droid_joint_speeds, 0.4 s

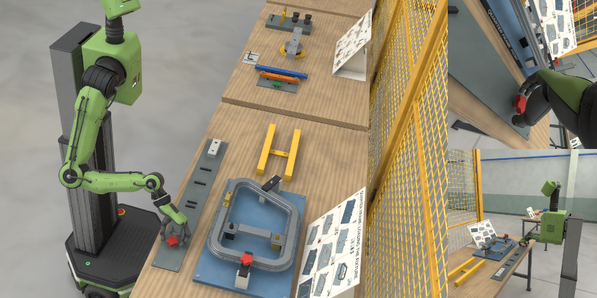R joints -11 34 113 -66 6, 435 -397 12, 1 -50 -87, 100 2 0, 56, tips 15 11 124, 24 82 125, 6 83 125, -10 40 66. Torso joints 777. Base. Camera 824 -1492 1403, -17 76 -63, 96 28 8

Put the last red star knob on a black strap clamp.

[0.00, 0.00, 0.00, 0.00, 0.00, 0.54, 0.000, 0.016, 0.001, 0.001, -0.018, 0.000, 0.000, -0.018, 0.000, 0.000, 0.000, 0.000, 0.000, 0.000, 0.000, 0.000]
